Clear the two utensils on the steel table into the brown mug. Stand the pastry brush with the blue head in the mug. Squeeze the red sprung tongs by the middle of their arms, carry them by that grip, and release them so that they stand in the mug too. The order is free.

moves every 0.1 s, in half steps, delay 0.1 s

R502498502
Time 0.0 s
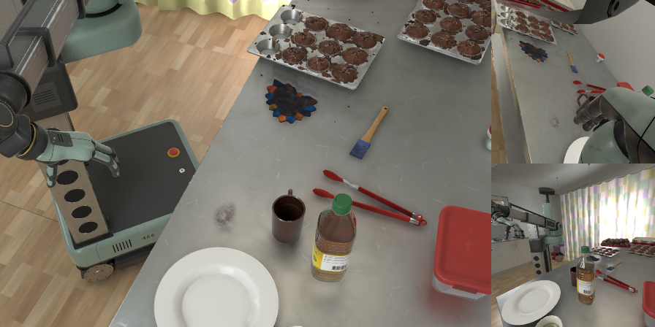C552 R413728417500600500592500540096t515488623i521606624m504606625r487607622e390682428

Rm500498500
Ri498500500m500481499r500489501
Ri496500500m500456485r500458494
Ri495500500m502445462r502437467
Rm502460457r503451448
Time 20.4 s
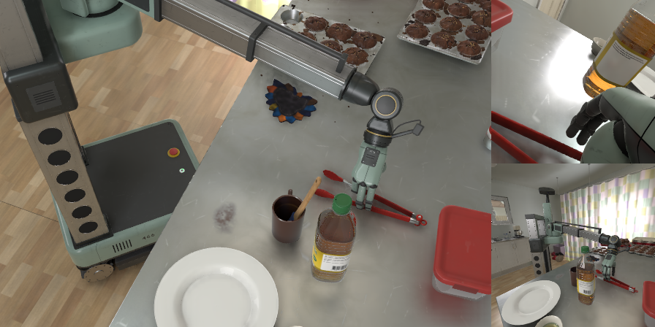C552 R567796451508600496455500411053t515513624i524581625m506581626r490540566e551741491

R500522500
R500510502
hold
hold
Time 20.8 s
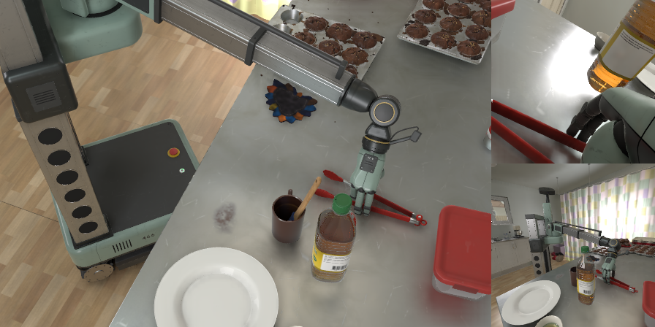C552 R567801451508600496454500411053t515513624i524581625m506581625r490540566e551746491

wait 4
R502496502
hold
hold
hold
R498498502t500503500i500498500m500498500
R498496504t500505500i500495500m500495500
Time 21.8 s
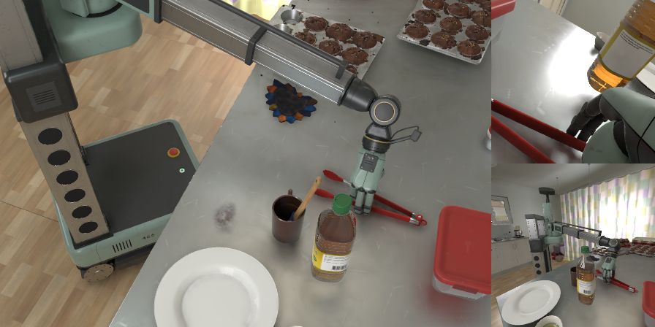C552 R568801451508600496454500411053t515513624i524581625m506581625r490540566e551746491

Rt500505500i500495500
Rt500504500i500495500m500495500
R500498502t500504500i500495500m499500500
Rt499500500i500495500m500501500
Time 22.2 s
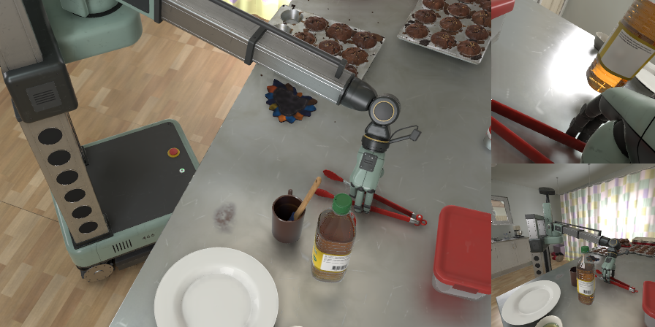C552 R567800451508600496454500411044t515517624i524576625m507577625r490540566e551746492

Rt500503500i500499500m500497500
Rt501511498i499495499m500493498r500500498
Rt501520496i499491498m500490497r500500497
Rt501521495i499490498m500490497r500500497
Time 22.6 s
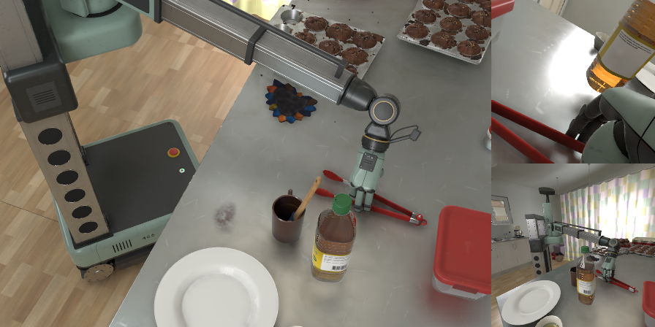C552 R567800451508600496454500411037t515521624i524573625m506574625r490540565e551746492

Rt501517496i499489498m500490498r500500497
Ri499489498m500491498r500500497
Rt501509498i499489498m499492499r500500497
Rt501509498i499491498m499493499r500501497
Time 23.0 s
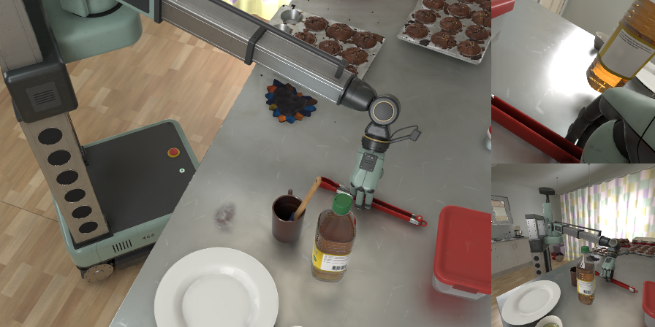C552 R567800451508600496455500411014t515535622i523563624m506564623r490540561e551746492

Rt501507499m500496500r500501497
Rt501505499i500495499r500501497
Rt501506499i500495499m500498500
Rt501507498m500497500r500501498
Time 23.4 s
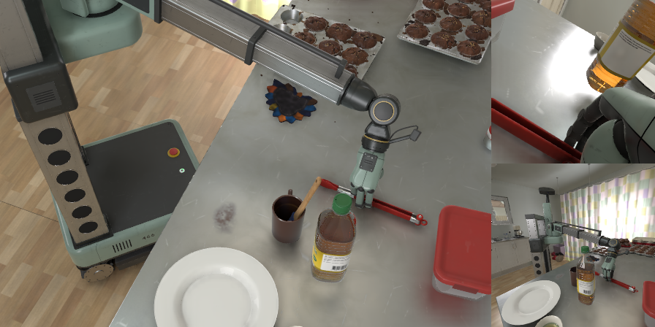C552 R567800451508600496454500411010t515536622i523560624m506561623r490542557e551746492

Rt501508498i499494499
Rt501508498i499494499m500496500r500501499
Rt501508498i499494499m500496499
Rt501509498i499493498m500496499
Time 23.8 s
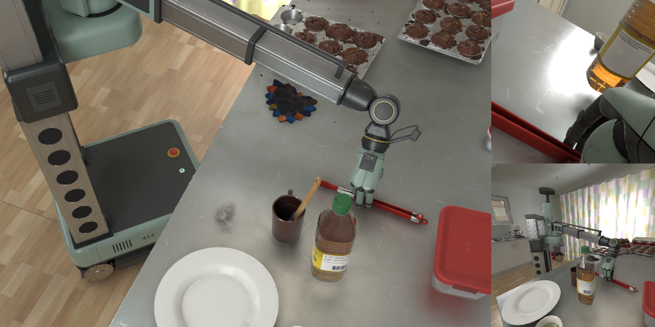C552 R567800451508600496454500411008t515536623i523559625m506559624r490543556e551746492

Rm500496499
R500496500t502510497i499493498m500495499
R500488500t502511497i499492498
R498478500
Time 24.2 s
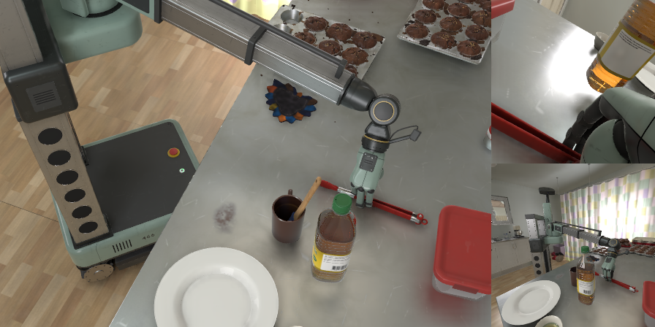C552 R567800451508600496454500411007t515536623i523558625m507559625r490543555e551746492

R496462502500500498500
R494448502502496494500t502513496m499494498
R488428503505490488500t502514495i499492497m499493497
R480414503505484478500t502516494i499490497
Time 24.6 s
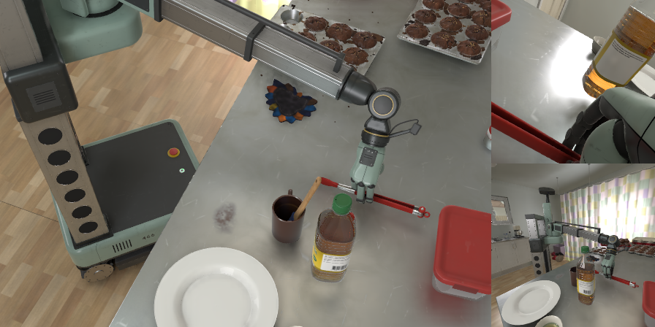C552 R567794451510599497456502410007t515536624i523558625m506558625r490543555e550741492

R468398506508478468500t502518493i498489496m500492496
R457388507509472459500t503519493
R449380509509466451500
R441378506510464447500
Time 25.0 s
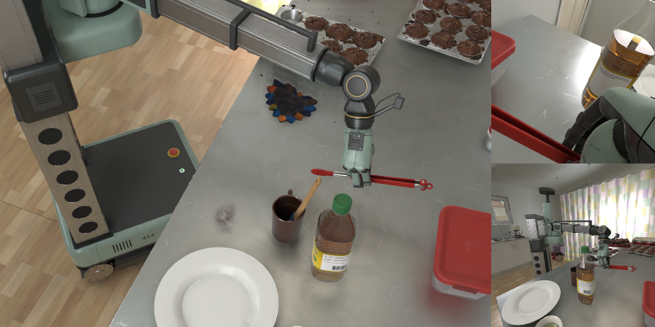C552 R562776452529596505470514405006t515536624i523557625m507558625r490543555e534725491

R438380504508464444500
R434384501506466442500
R430392497504468440500
R424404493502472438500
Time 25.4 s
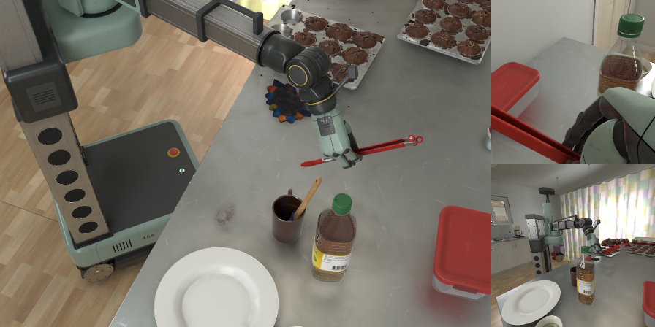C552 R552755453556580519498524403006t515536624i523557625m507558625r490543555e505711488

R419422484500480440500
R415440476500486442500
R412458468498492446500
R412474462498498448500
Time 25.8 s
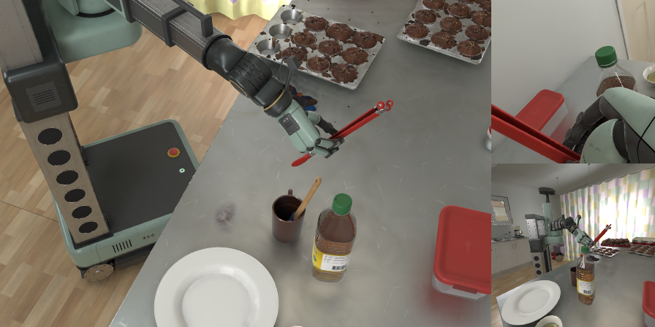C552 R538741450578556528519521404006t515536624i523557625m507558625r490543555e478709483

R417488460497502452500
R423500461499504454500
R432508461499506456500
R442514464497506458500
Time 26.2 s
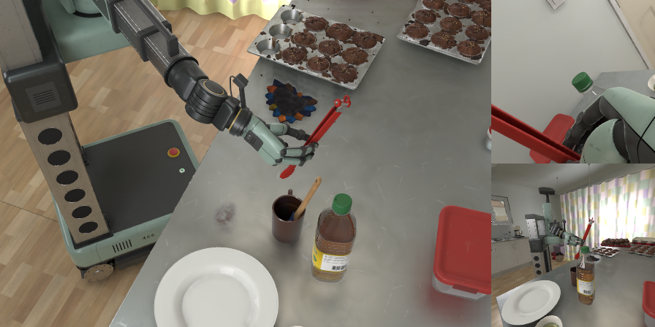C552 R524738443591531527523514404006t515536624i523557625m507558625r490543555e458719478

R454518467497506460500
R462520467497506462500
R470520470496506466500
R476518472494506472500
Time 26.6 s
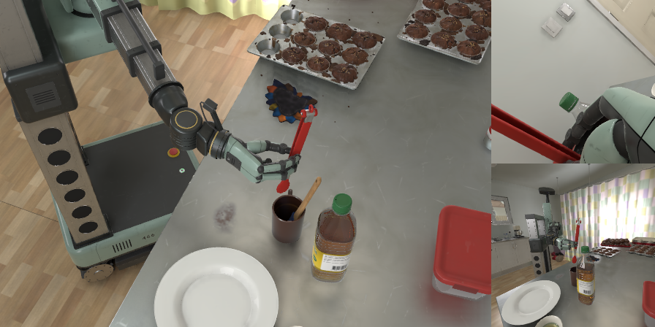C552 R516741436597508523522506403006t515536624i523557625m507558625r490543555e449733474

R481516479496506478500
R483512481495506482500
hold
R496500496498502494500
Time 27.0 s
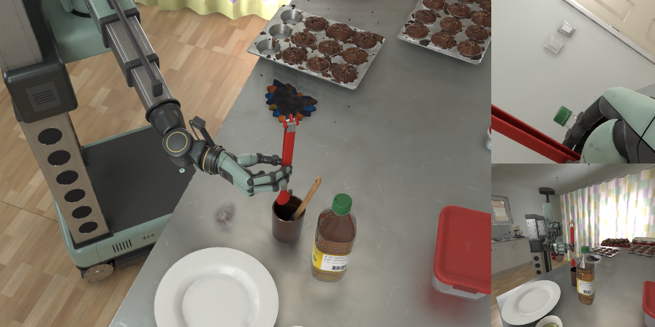C552 R512743432598495519519501402006t515536624i523557625m507558625r490543555e446743471

hold
Rt504519493
hold
hold
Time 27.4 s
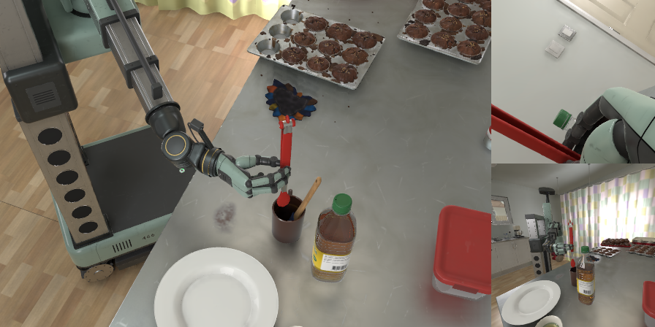C552 R512743431598494519519500402006t515536624i523557625m507558625r490543555e446744471

hold
hold
R502500504
hold
hold
R502498502
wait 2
R504508498504500496500
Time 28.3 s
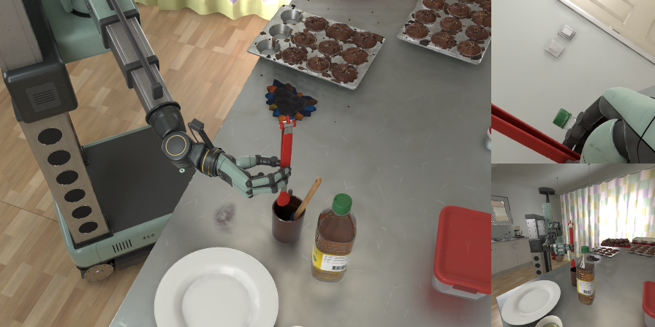C552 R512743431598494519519500402006t515536624i523557625m507558625r490543555e446744471

R506518494510500495500
R508534495510500495500
R506542496
R502552500
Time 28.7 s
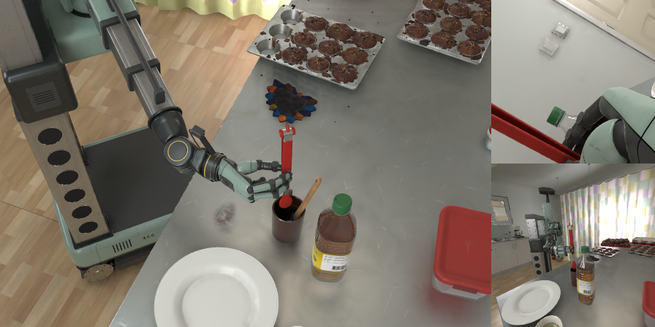C552 R513747430598490518519504402006t515536624i523557625m507558625r490543555e447747470

R500558502
R500560502
R500560502
R500554500
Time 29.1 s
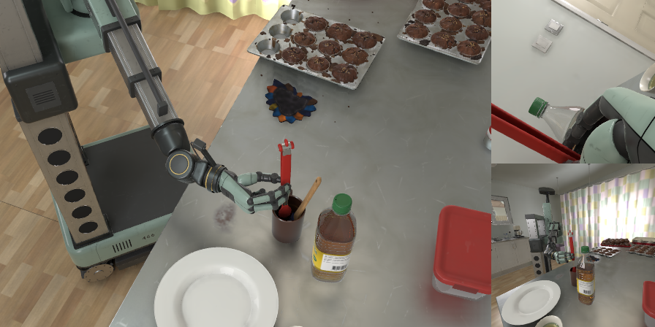C552 R512758430598490518519505402006t515536624i523557625m507558625r490543555e447756470

R500548502
R500540502
R500534502
R500526502
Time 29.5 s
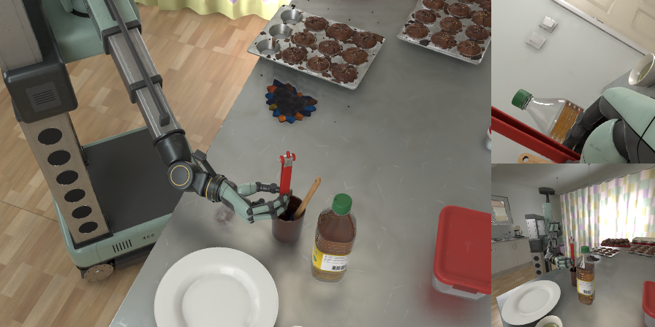C552 R512767430598490518519505402006t515536624i523557625m507558625r490543555e447764469

R500520502
R500512502
hold
Rt505519493m499492497
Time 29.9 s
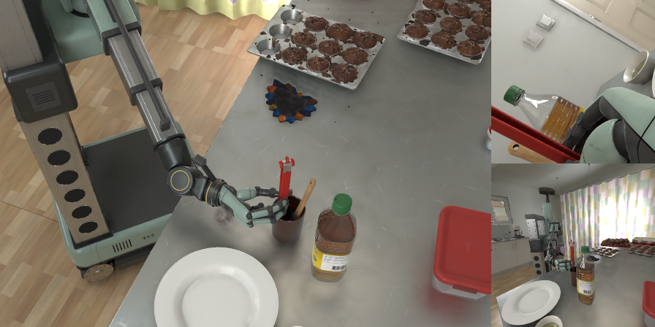C552 R512770430598490518519505402006t515536624i523557625m507558625r490543555e447768469

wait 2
R502498502t502510497i499494498m499496498
R502500502t499500500i500499500m501500500
Rt500499500i500501500m500501500
hold
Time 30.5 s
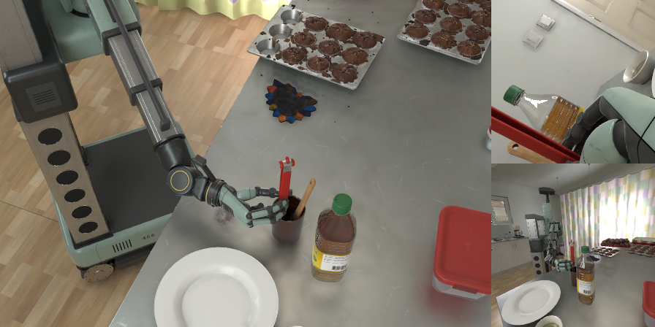C552 R512770430598490518519505402009t515534624i524558626m507558625r490543555e447768469

Rt500500499i500501499m500501499
hold
Rt500497499i500504499m500504499r500500501
Rt500493500i500509500m500508500r500498505
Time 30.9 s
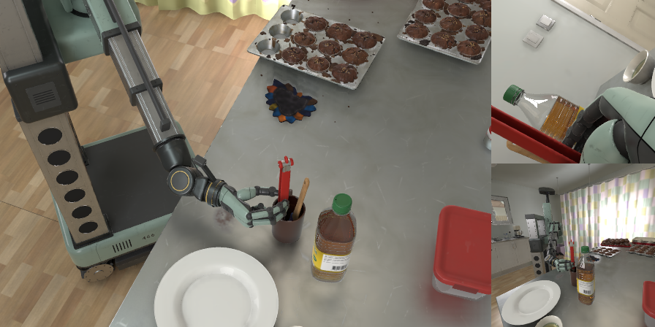C552 R512771430598490518519505402015t515531624i524561625m507561625r490543555e447768469

Rt501490500i499513500m499512500r500497506
Rt501487499i499515499m499514499r500498507
Rt500486499i500511500m499515499r500499505
Rt500491500i501507500m500509500r500500504
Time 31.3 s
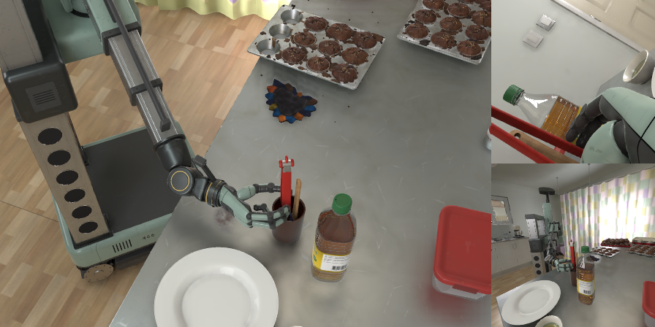C552 R512771430598490518519505402040t515520624i523574625m506575625r490540562e447768469

Rt500497501m500502501
R498500502t500500501
R482498499t500497500i500504500m500502500
R462496493t500494500i500507500m500506500
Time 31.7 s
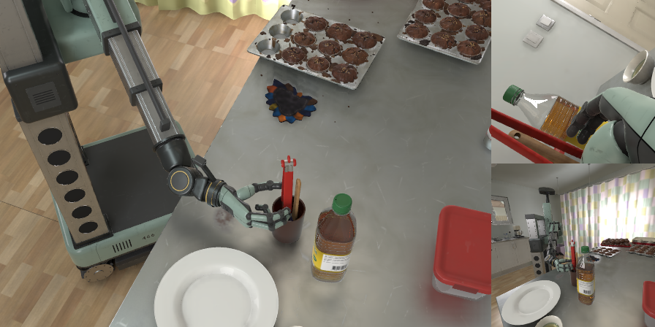C552 R511771430598490518519505402056t515511624i524581625m506582625r490540566e447768469

R441484490
R427472487
R423452487
R425440489
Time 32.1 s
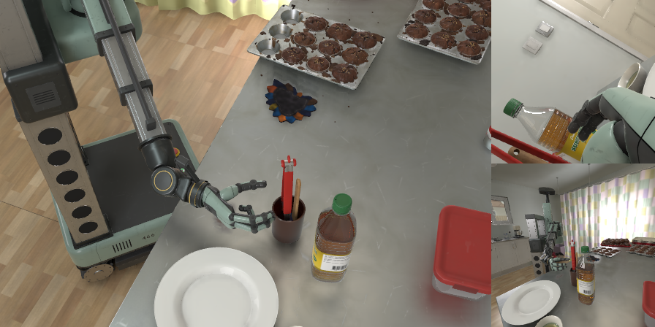C552 R501768428598490518519505402067t515506624i524588625m506588625r490540566e439766468

R435438489
R448446492
R470466496
R486482499
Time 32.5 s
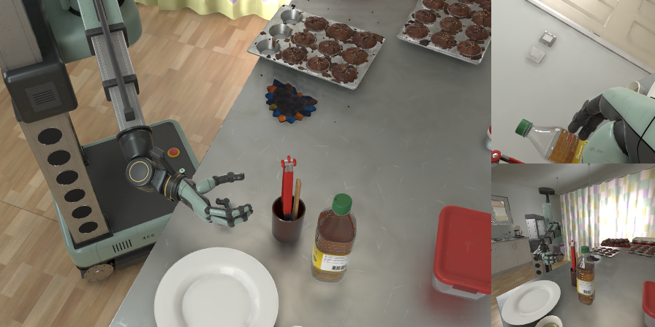C552 R489758426598490518519505402068t515506624i524588625m506588625r490540566e428757467

hold
R502498502
hold
hold
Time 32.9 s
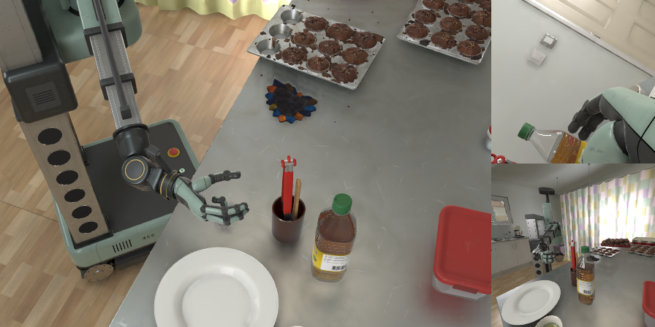C552 R488757426598490518519505402068t515506624i524588625m506588625r490540566e427756467

hold
hold
hold
hold
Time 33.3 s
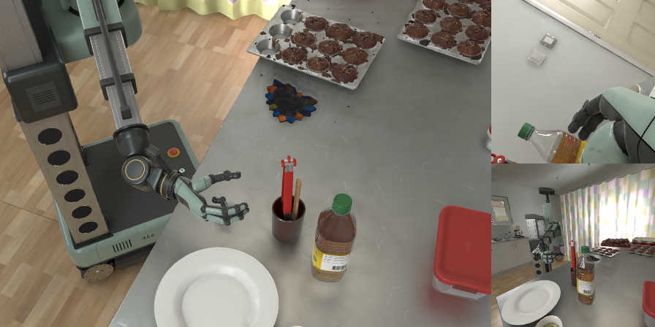C552 R488757426598490518519505402068t515506624i524588625m506588625r490540566e427756467

hold
hold
hold
hold
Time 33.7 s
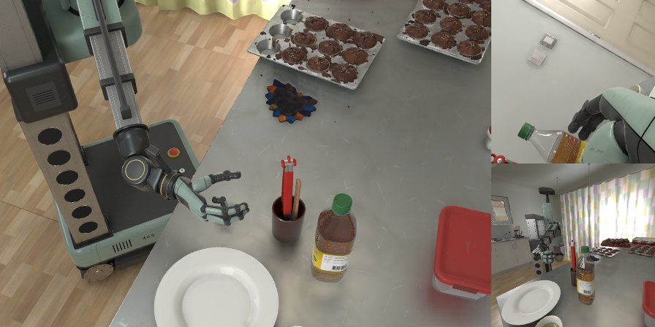C552 R488757426598490518519505402068t515506624i524588625m506588625r490540566e427756467

done
